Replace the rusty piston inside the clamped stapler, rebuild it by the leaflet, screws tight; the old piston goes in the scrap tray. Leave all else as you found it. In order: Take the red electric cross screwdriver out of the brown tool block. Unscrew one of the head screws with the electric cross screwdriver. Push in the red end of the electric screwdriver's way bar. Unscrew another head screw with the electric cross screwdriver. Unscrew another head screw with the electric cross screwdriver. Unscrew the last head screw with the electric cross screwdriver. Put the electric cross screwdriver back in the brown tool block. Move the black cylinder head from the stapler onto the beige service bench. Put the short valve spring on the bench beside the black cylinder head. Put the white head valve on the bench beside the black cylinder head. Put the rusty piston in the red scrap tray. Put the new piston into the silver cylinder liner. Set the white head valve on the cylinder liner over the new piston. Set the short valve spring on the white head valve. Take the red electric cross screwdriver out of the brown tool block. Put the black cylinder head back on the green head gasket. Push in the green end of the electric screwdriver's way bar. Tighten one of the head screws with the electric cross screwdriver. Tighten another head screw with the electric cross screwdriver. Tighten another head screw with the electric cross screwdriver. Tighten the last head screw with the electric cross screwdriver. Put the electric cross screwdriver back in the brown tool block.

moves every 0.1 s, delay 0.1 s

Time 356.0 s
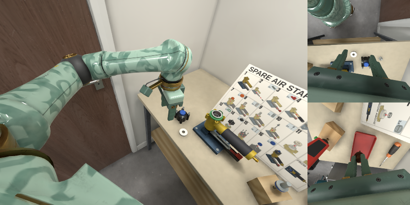C546 R642599257510598484560507580012e632536196 L513596329499600500471500596060e443555335

R534516467500511494500
R526515474500508495500
R517513483500506496500
R508508492
hold
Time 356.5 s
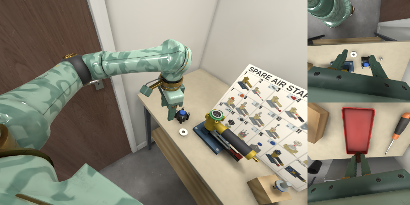C546 R656607243516597482573501569012e630539185 L513596329499600500471500596060e443555336

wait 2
R500499500
R501500498
R505502490
R508506482
R508515482
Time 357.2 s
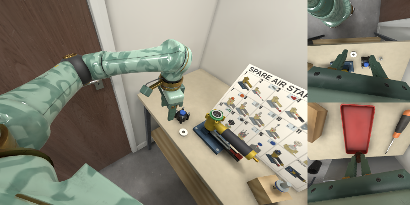C546 R658608241516597482572501569012e630540183 L513596329499600500471500596060e443555335

R504522489
R497522500
R491519509
R486517514
R485520515500500500509
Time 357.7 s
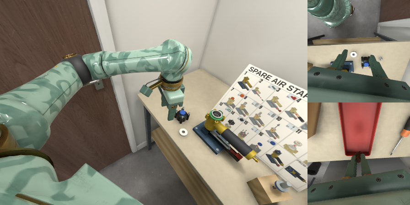C546 R658617238516597482573501569012e630542183 L513596329499600500471500596060e443555335

R486524514501500501500
R487525513
R488524511
R490525509
R493524507
